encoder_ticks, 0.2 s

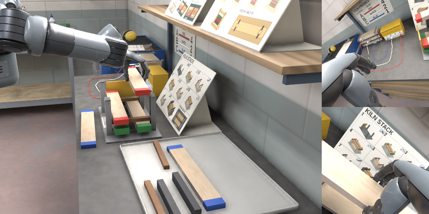R joints 66 33 -70 86 36 -91 99, 670 -72 207, 0 -1 -100, 84 -55 0, 52, tips 17 11 124, 26 79 124, 6 79 124, -15 79 121. L joints -5 64 21 131 61 -86 27, 481 397 337, 0 0 -100, -100 0 0, 96, tips 17 13 122, 29 -106 123, 6 -107 125, -18 -107 121. Torso joints 775. Camera -331 -1139 625, 69 63 -36, 67 -74 0
2797,2424,1254,3026,2463,1015,3170,52,17,11,124,26,79,124,6,79,124,-15,79,121,1988,2772,2291,3539,2740,1075,2351,96,17,13,122,29,-106,123,6,-107,125,-18,-107,121,775

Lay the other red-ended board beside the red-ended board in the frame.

2788,2427,1252,3020,2459,1034,3162,37,21,53,112,25,54,118,6,65,121,-16,74,120,1988,2772,2291,3540,2740,1074,2352,96,17,13,122,29,-106,123,6,-107,125,-18,-107,121,775
